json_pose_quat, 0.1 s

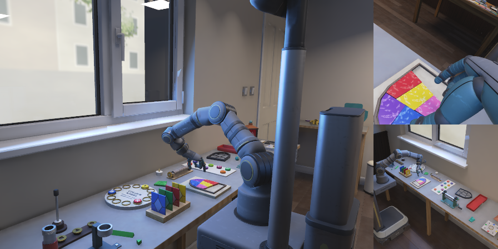R 453 -224 101, 8 -39 -92, -98 -18 -1, 42, tips 13 2 105, 13 77 106, 5 36 62. Base. Camera -242 812 524, 59 -79 -16, -80 -60 2
{"arm": {"position": [0.453, -0.224, 0.101], "rotation": [0.126, 0.750, -0.629, 0.159], "gripper": 0.042, "thumb": [0.013, 0.002, 0.105], "index": [0.013, 0.077, 0.106], "middle": [0.005, 0.036, 0.062]}, "base": [0.000, 0.000, 0.000]}

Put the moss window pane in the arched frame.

{"arm": {"position": [0.474, -0.211, 0.115], "rotation": [0.163, 0.808, -0.496, 0.272], "gripper": 0.037, "thumb": [0.013, 0.007, 0.105], "index": [0.013, 0.072, 0.106], "middle": [0.005, 0.036, 0.061]}}
